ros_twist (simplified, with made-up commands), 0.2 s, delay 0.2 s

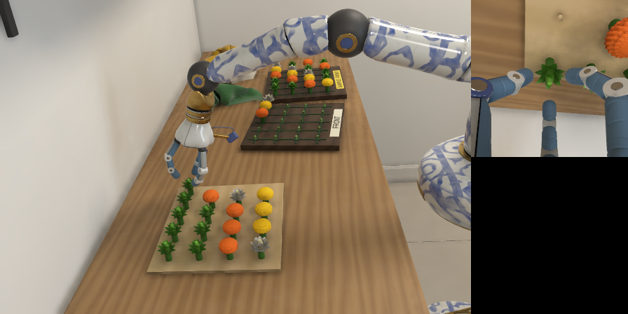R 760 -38 64, 28 4 -96, 33 93 14, 43, tips 0 -29 146, 25 14 147, -26 15 146. Base. Camera 469 1045 663, 14 -88 -45, -99 -10 -11

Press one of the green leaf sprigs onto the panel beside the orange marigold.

twist: {linear: {x: -0.001, y: -0.001, z: -0.015}, angular: {x: 0.00, y: 0.00, z: 0.00}}
gripper: {position: 0.042}
thumb: {thumb_x: 0.000, thumb_y: 0.000, thumb_z: 0.000}
index: {index_x: 0.000, index_y: 0.000, index_z: 0.000}
middle: {middle_x: 0.000, middle_y: 0.000, middle_z: 0.000}
cmd_vel: {linear: {x: 0.000, y: 0.000}, angular: {z: 0.00}}
